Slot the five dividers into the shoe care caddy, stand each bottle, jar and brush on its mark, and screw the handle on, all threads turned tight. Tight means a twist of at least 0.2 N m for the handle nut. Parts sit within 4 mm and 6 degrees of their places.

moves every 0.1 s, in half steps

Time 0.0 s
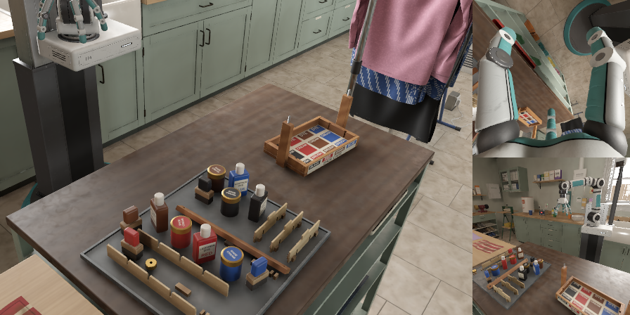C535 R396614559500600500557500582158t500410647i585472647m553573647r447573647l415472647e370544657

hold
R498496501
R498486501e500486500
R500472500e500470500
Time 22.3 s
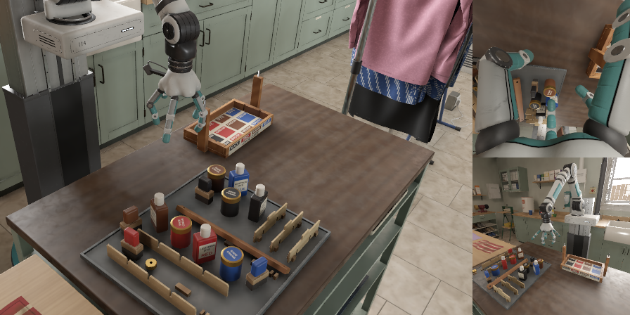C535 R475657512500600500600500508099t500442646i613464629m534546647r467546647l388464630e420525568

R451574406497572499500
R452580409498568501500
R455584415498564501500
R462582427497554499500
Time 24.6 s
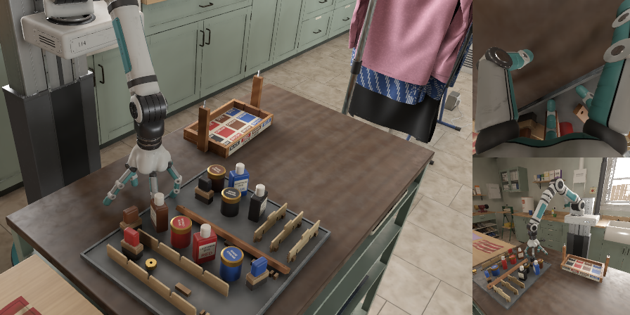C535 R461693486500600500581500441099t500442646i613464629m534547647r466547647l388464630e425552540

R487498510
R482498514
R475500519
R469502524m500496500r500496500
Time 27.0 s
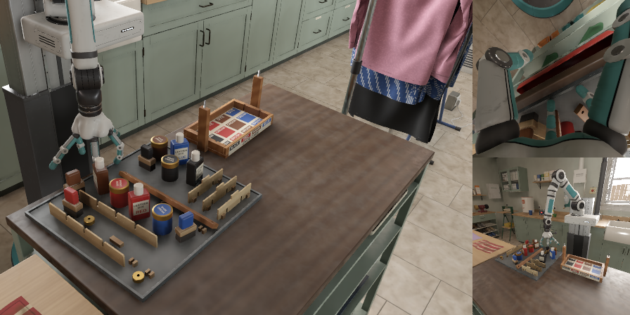C535 R417693518501600499581499441099t500442646i613464629m534546647r466546647l388464630e405533547

R471500525m499494500
R476502521m499494500
R481502516
R484502515
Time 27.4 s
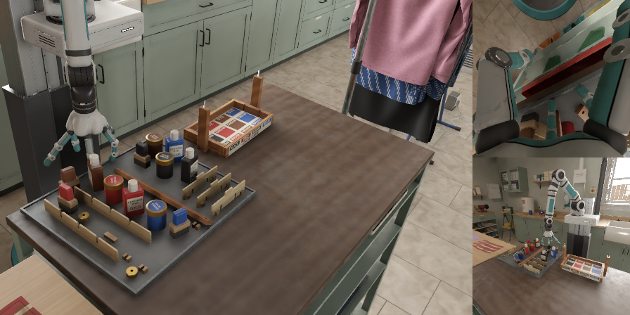C535 R413693521501600499581498441101t500442646i613464629m535548647r466549647l388464630e403532547

R486502514r501490499
R493502509
R501502502
Rr501490499
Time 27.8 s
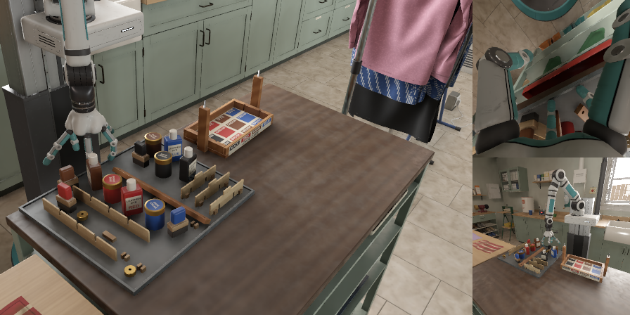C535 R412693521501600499581499441100t500442646i613464629m534546647r466547647l388464630e403532547

Rm499494499r501491499
hold
hold
R496484506m498496499r501493499
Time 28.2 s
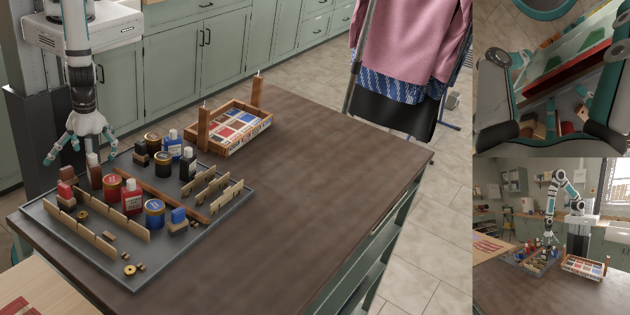C535 R413693521501600499581499441098t500442646i613464629m534545646r466545646l388464630e403532547

R496462506
R497426503m499500500r501498500
R498398501m501504501r500506501
R498394501m501505501r499507501
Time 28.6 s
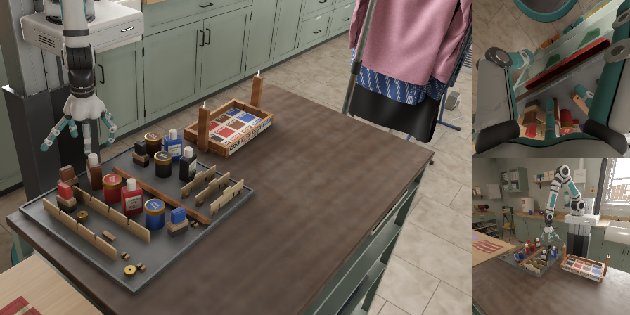C535 R412678522500600499581499441094t500442646i613464629m533543646r467541646l388464630e398522559

R498408501
R500434500
R500456500
R500474500r500501500
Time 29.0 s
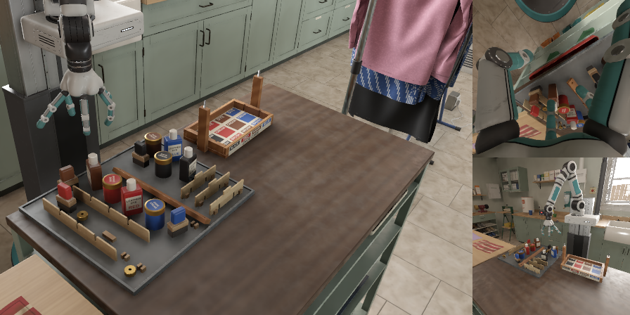C535 R412663522500600499581500441099t500442646i613464629m534546647r466546647l388464630e393514573

R499484498
hold
hold
hold
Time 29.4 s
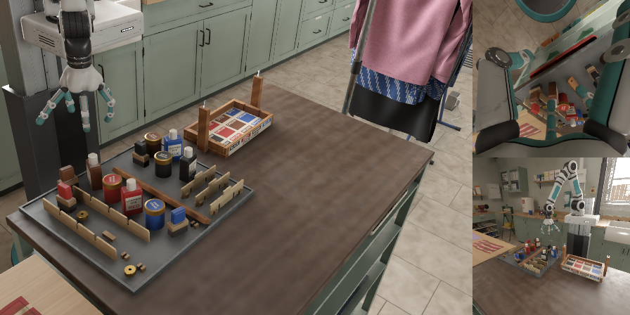C535 R412661522500600500581500441099t500442646i613464629m534546647r466547647l388464630e393514575

hold
hold
hold
R501500502
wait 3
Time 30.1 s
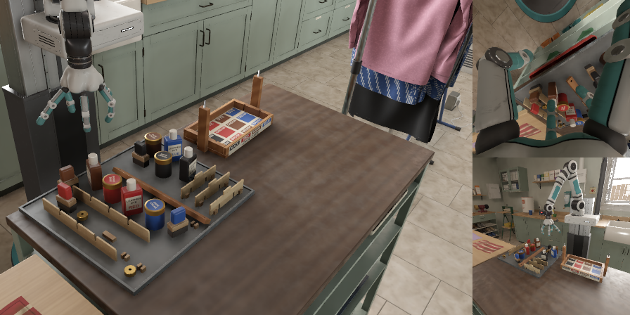C535 R413661522500600500581500441099t500442646i613464629m534546647r466547647l388464630e393514575

B501496500
B503486500
B506472500
B509459500
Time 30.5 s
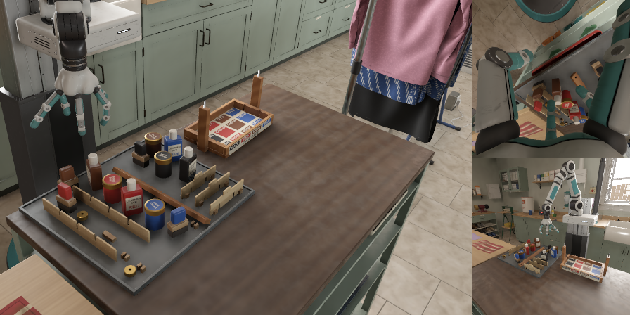C535 R410661515500600499581500441099t500442646i613464629m534546647r466547647l388464630e391514569

B512449500
B513445500
B513445500
B511450500
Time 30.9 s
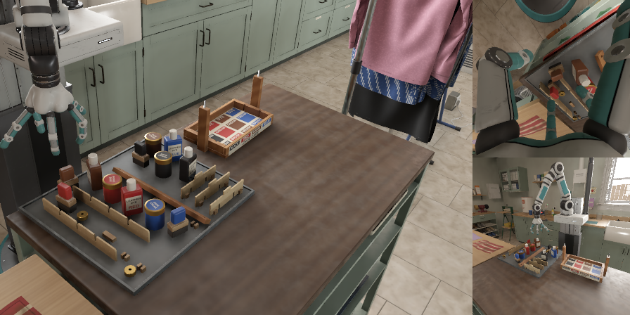C535 R400661491500600500581500441099t500442646i613464629m534546647r466547647l388464630e382514547

B509459500
B506471500
B503486500
hold
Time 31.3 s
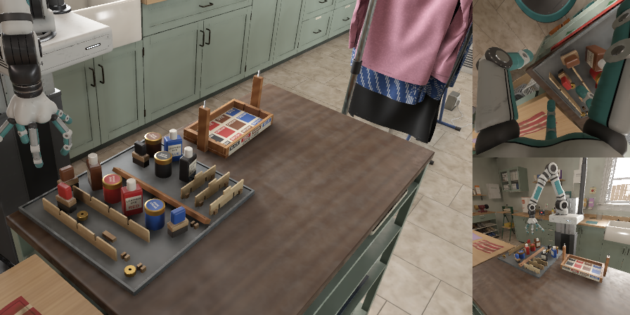C535 R396662481500600500581500441099t500442646i613464629m534546647r466547647l388464630e377514534

hold
hold
hold
hold
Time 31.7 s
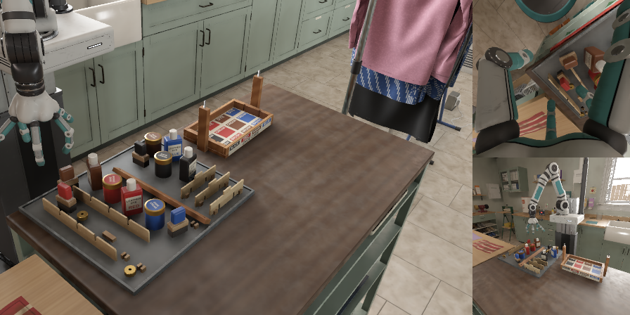C535 R397661482500600500581500441099t500442646i613464629m534546647r466547647l388464630e377514535

hold
R498498501
hold
hold
R501486497500496500500t500501500m500499500r500499500
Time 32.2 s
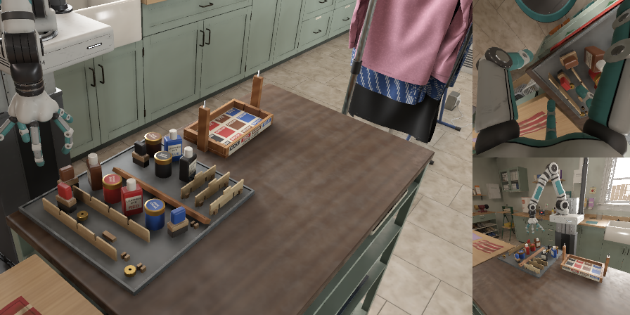C535 R396661482500600500581500441099t500442646i613464629m534546647r466547647l388464630e377514535

R505474491500488500500t500504500m498497500r502497500
R519474477501466502500t500508500m496494500r505494500
R532484461503444503500t500510500m494492500r506492500
R544502443505424502500t500511500m493491500r507491500
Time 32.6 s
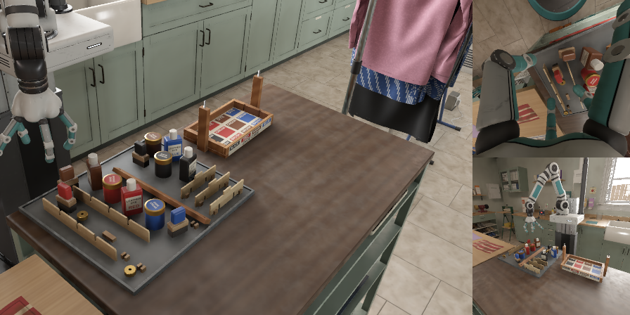C535 R402657475499600501595502470083t500451646i613464629m529540647r471540647l388464630e378514534

R552520431505410502500t500511500m493490500r507490500
R557534427505404502500t500511500m493490500r507490500
R558544429507402501500t500511500m493490500r507490500
R555556432506404500500t500511500m493491500r507491500
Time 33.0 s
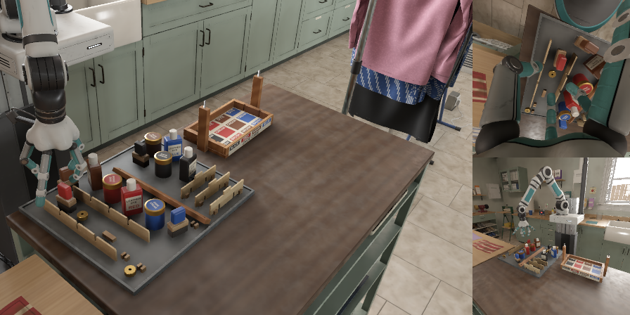C535 R414665459495600504591503541054t500465646i613464629m521528647r479529647l388464630e387523519

R549564439506412500500t500511500m493491500r507491500
R537562453504430498500t500511500m493490500r507491500
R527554465504452498500t500511500m493490500r507490500
R516540481501472497500t500511500m493491499r507490499
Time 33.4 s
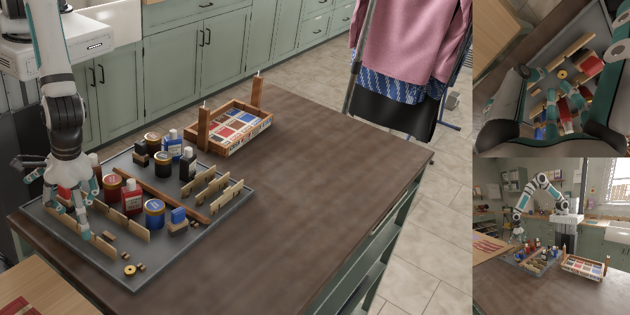C535 R422678450493600506563500578027t500479647i613464629m513517647r487518647l388464630e396537505

R505530491499486498500t500506497i499500501m496494497r504494497l501500501
R499520498497494499500t500501500i500499500m499498500r501498500l499500499
R500512500t500501500m499498500r501498500
R501504502500500500500t500508497i498501502m496494497r504494497l502500502
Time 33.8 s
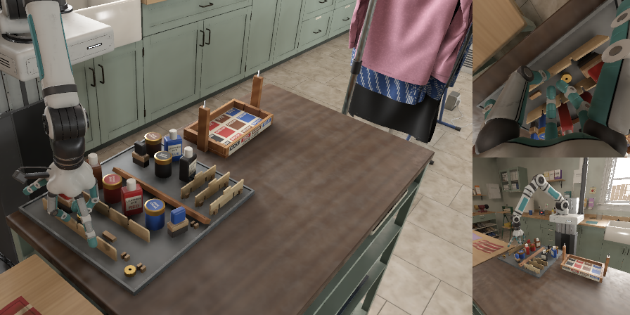C535 R423683449493600505559500581017t500484646i613463629m510513646r490513646l388464629e398541503

Rt500500501i500501500m499500500r501499500l499500500
R498498501t500501500m499499500r501499500
Rt500507496i497501502m495494496r505494496l502501502
R498500501t500499501i501499499m501501501r499501501l500499500
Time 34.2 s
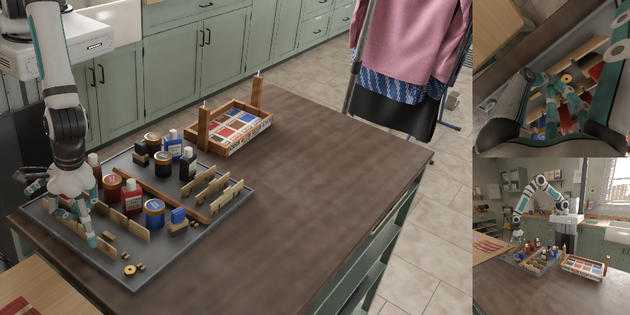C535 R423683449493600505559500581005t500490643i610464631m507509644r493508644l389464631e398541503

R498506501
R496514502
R496522502l498500498
R498526501
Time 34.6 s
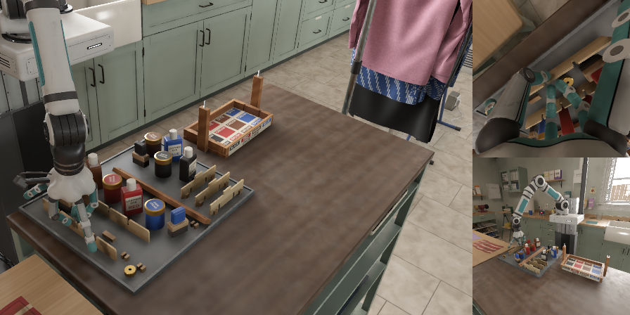C535 R423687449493600505559500581014t500485647i613463629m509512646r491512646l389464630e398543501

R499526503
R499522503t500502500m499499500r501499500
R499514503t500505500m497496500r503496500
Rt500505500
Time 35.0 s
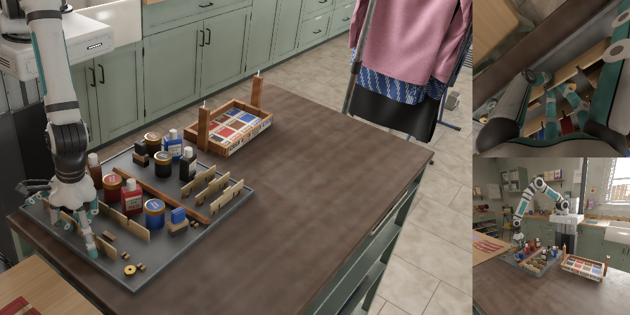C535 R423691449493600506559500581009t500488647i613463629m508510647r492510647l390464632e399546499

R498500501t500505500m497496500r503496500
Rt500505500m497496500r504496500
Rm496495500r504495501
Rt500502498m498498498r502498498
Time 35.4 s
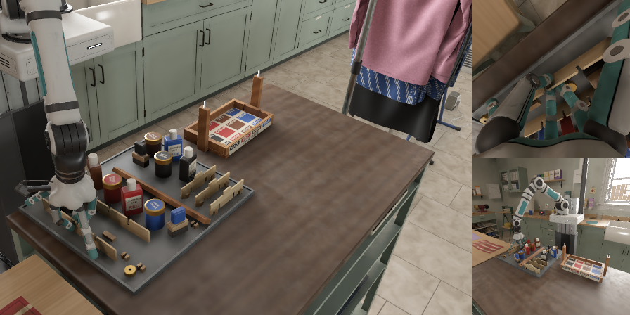C535 R423691449493600505559500581004t500491648i613463629m507508649r493508649l390464632e399546499

R499496503t500505496i497501503m496496496r504495495l499499499
R499482503t500509494i494502505m494494494r505494493l502501502
R500464500i494502505m494493494r506493494l506502505
R499438503i494502505m494493495l507502506
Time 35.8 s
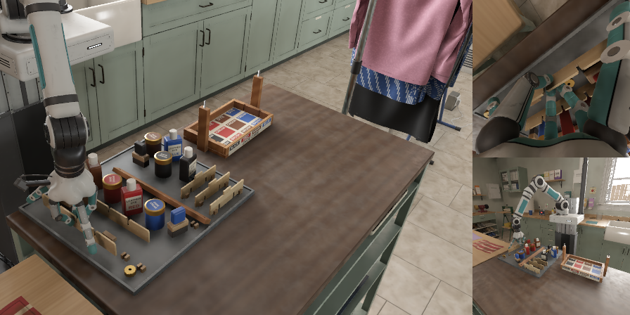C535 R423686449493600505559500581003t500492646i607465634m506508647r494508647l393466635e399544501

R500418506i494502505l507502505
R514410524499492498500i494502505l505502504
R528414547499484498500i494502504l504501503
R543422569501476497500i494502504l505501503
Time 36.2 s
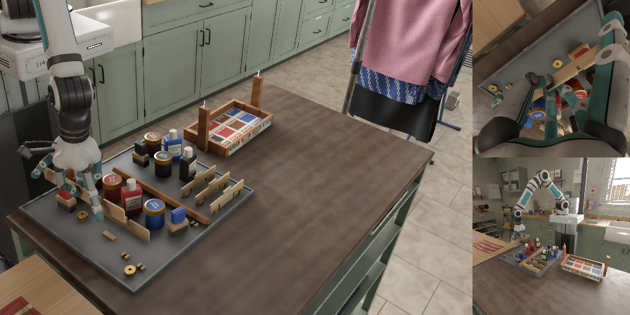C535 R427667456494600504552500585003t500492646i600467639m506508647r494508647l399467639e396531512

R552430587503470497500i494502504l502500501
R558440595504466498500i493502504
R561448598501464497500l502501501
R563456602501464497500
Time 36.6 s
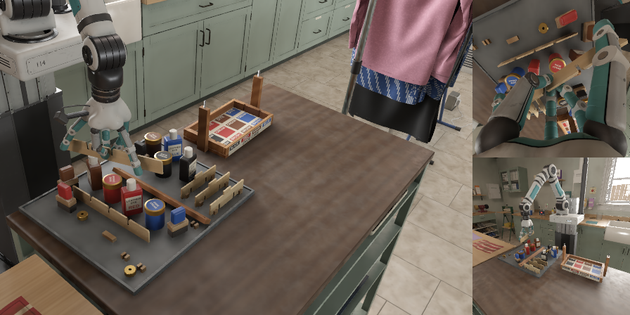C535 R440655477495600503528499596003t500492646i593469643m506508647r494508647l402468641e396521528

R564460604503464497500i497502502l504502502
R564466606503464497500i497502502l504501502
R564470606503462497500i497501501l504501502
R566472605503462497500i499500500l504501502
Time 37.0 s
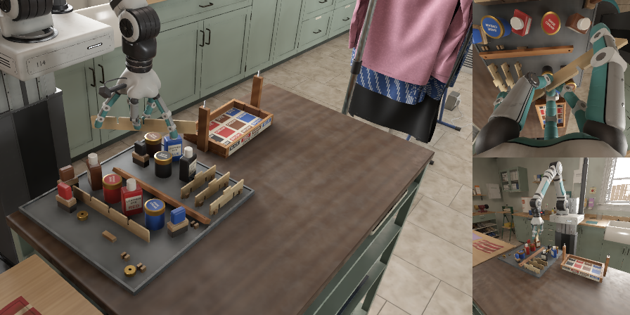C535 R454647500496600502501498600003t500492646i590471645m506508647r494508647l407470643e396516541

R566474605503462497500i499500500
R567478607502462495500
R567482607502462495500l502501501
R567486607503462497500
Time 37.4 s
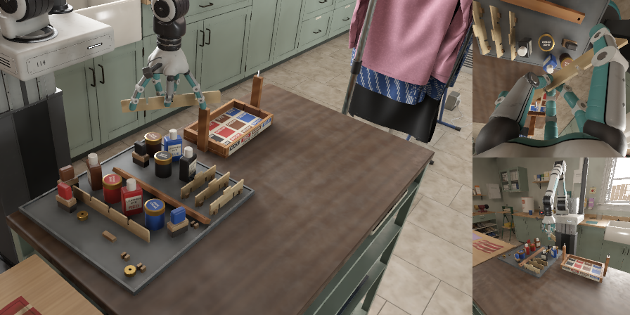C535 R469643523497600502472498596003t500492646i589471645m506508647r494508647l410471645e397515550

R567490607501462497500
R568494608501462497500
R568498608502462495500
R567504607502462495500
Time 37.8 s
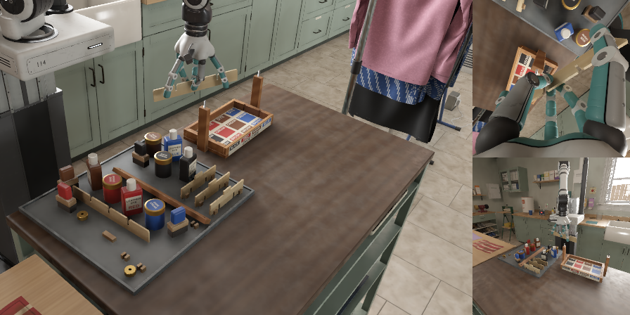C535 R484642547499600501446498584003t500492646i589471645m506508647r494508647l410471645e404517557

R567510607501462497500
R566520605501462497500
R565532601500464496500
R557550591500468496500
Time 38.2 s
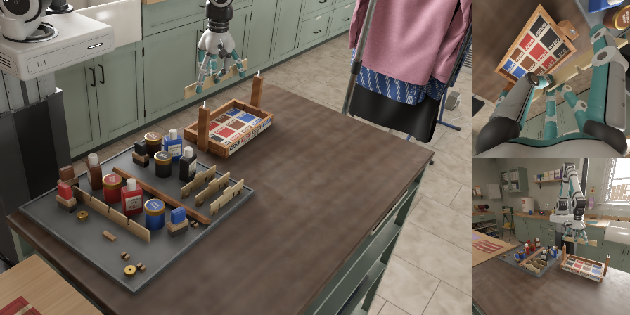C535 R498648570500600500425500566003t500492646i589471645m506508647r494508647l410471645e415523565

R546564576501472497500
R531580550501482497500
R514590524501492497500
R505590507r506494496
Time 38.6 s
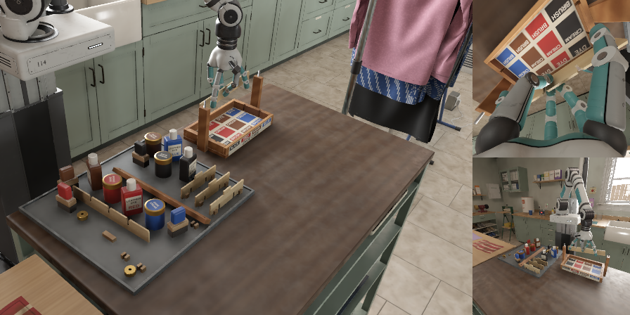C535 R504666579500600500418500557003t500492646i589471645m506508647r494508647l410471645e427533570

R498582501
R497560499
R497538499
R497522499
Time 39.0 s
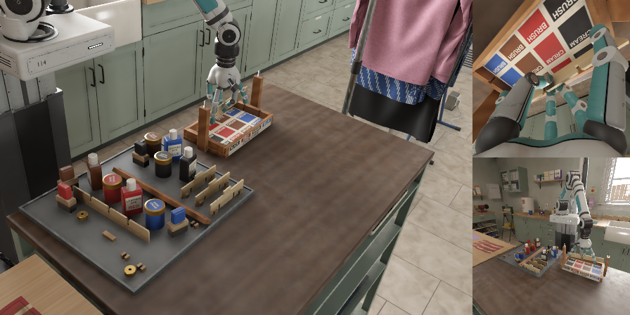C535 R504678579500600501418500557003t500492646i589471645m506508647r494508647l410471645e434540571

R497512499500498500500
R497504499
hold
hold
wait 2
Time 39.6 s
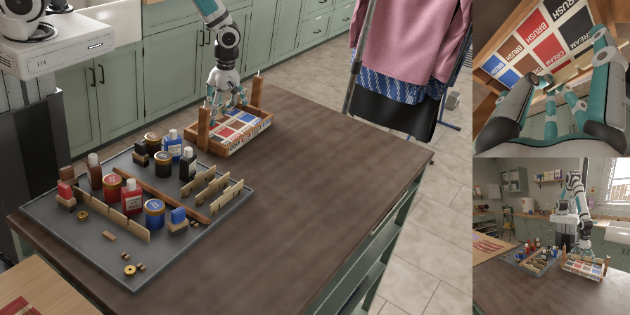C535 R504679579500600501417500556003t500492646i589471645m506508647r494508647l410471645e435541571

hold
R497496499
hold
R496496500
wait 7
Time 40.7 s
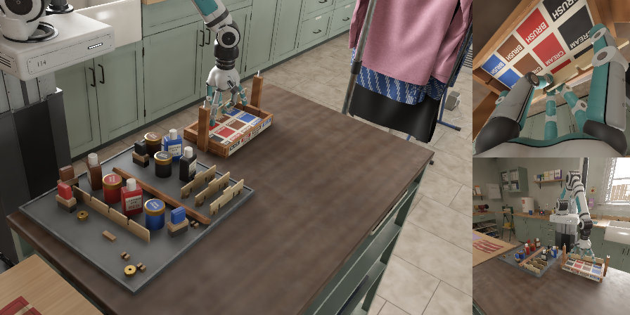C535 R504679579500600501417500556003t500492646i589471645m506508647r494508647l410471645e435541571

R500498500497500503500
R502500499494500507500
R500506500496500506500
R497512499
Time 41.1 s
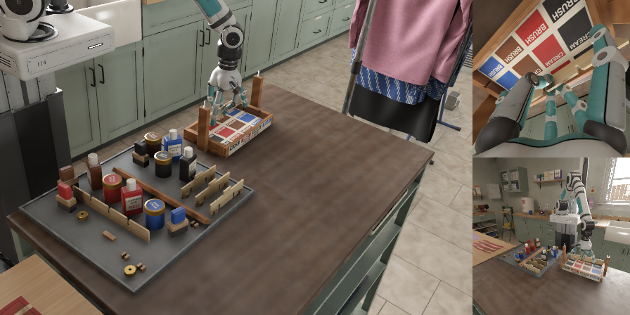C535 R505680579496600498417498556003t500492646i589471645m506508647r494508647l410471645e436543572

R496512500
R497510499
R497510497
R494510496
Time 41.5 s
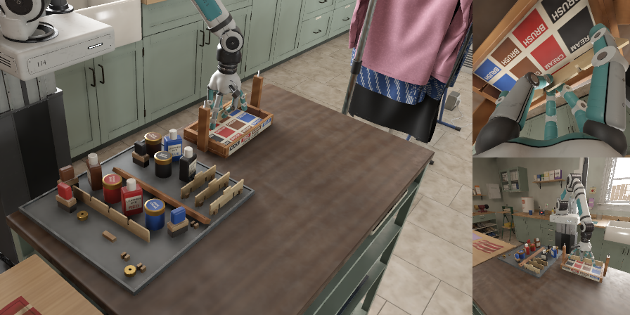C535 R504683579497600498417498556003t500492646i589471645m506508647r494508647l410471645e438545572

R495508498498500501500
R496506500496498502500
R494506502496498502500
R496504502496498502500
